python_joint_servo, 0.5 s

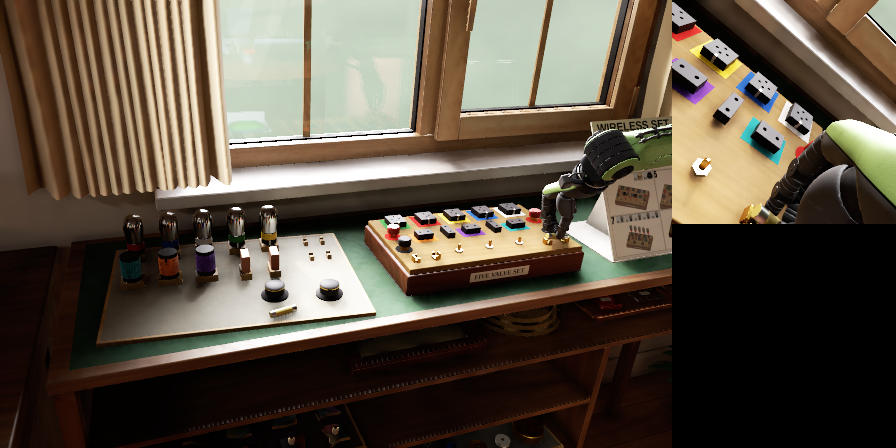R joints -10 36 100 -100 95, 323 -460 80, -10 1 -99, -7 -100 0, 3, tips 13 38 124, 24 56 126, 6 55 125, -10 43 56. Torso joints 817. Base. Camera 1077 384 569, -29 -86 -43, -95 31 3
arm.servo_j([-0.167, 0.634, 1.746, -1.738, 1.658])
arm.gripper.move(0.003)
arm.move_thumb(0.013, 0.038, 0.124)
arm.move_index(0.024, 0.056, 0.126)
arm.move_middle(0.006, 0.055, 0.125)
arm.move_ring(-0.010, 0.043, 0.056)
torso.move(0.817)
base.move(0.000, 0.000, 0.000)

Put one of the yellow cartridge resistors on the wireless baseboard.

arm.servo_j([-0.185, 0.643, 1.779, -1.759, 1.668])
arm.gripper.move(0.000)
arm.move_thumb(0.017, 0.055, 0.117)
arm.move_index(0.021, 0.044, 0.122)
arm.move_middle(0.006, 0.048, 0.122)
